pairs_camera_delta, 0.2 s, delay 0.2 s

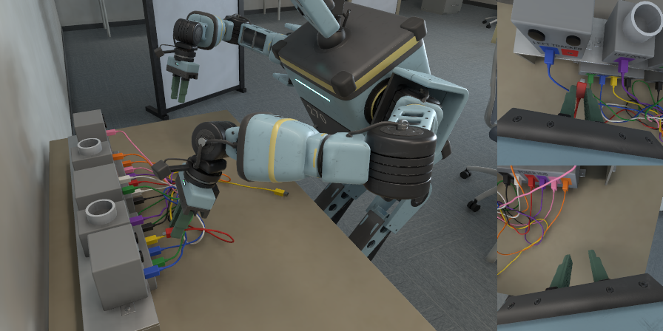R -232 -225 1275, -21 92 33, -69 -38 62, 32. L -145 126 780, -42 83 37, -29 -52 81, 16. Base. Camera 680, 0 -85 -53

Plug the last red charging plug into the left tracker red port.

R: position x=+0 y=+0 z=+0 rotation rx=+0.0 ry=+0.0 rz=+0.0 | L: position x=-22 y=+37 z=-23 rotation rx=-0.3 ry=-5.7 rz=-3.4 grip=-8 | base forward=+0 left=+0 turn_left=+0.0
